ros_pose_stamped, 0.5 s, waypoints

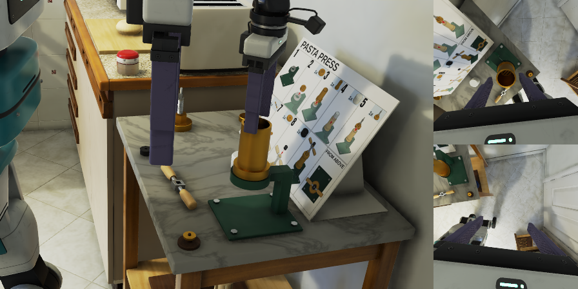R 393 -344 372, 0 0 -100, 0 -100 0, 128. L 553 19 227, 1 0 -100, -36 -93 0, 76. Base. Camera 416 -943 658, 6 89 -45, 100 -3 8
right_pose: {position: {x: 0.3934, y: -0.3441, z: 0.3721}, orientation: {x: -1.000, y: 0.000, z: 0.000, w: 0.000}}
right_gripper: {position: 0.1280}
left_pose: {position: {x: 0.5525, y: 0.0187, z: 0.2273}, orientation: {x: 0.983, y: -0.183, z: 0.003, w: 0.000}}
left_gripper: {position: 0.0756}
base: {forward: 0.0000, left: 0.0000, turn_left: 0.000}

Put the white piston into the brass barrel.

right_pose: {position: {x: 0.3933, y: -0.3441, z: 0.3722}, orientation: {x: -1.000, y: 0.000, z: 0.000, w: 0.000}}
left_pose: {position: {x: 0.5624, y: 0.1117, z: 0.2430}, orientation: {x: 0.996, y: 0.088, z: 0.002, w: 0.001}}
left_gripper: {position: 0.0716}
